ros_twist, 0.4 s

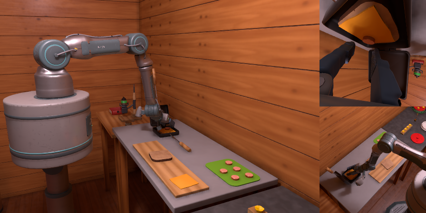R 610 384 58, 45 69 -56, -82 57 4, 46. Base. Camera 250 -1153 568, 20 95 -24, 98 -21 0

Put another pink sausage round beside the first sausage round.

twist: {linear: {x: 0.024, y: -0.066, z: 0.026}, angular: {x: 0.00, y: 0.00, z: -0.06}}
gripper: {position: 0.046}
cmd_vel: {linear: {x: 0.000, y: 0.000}, angular: {z: 0.000}}
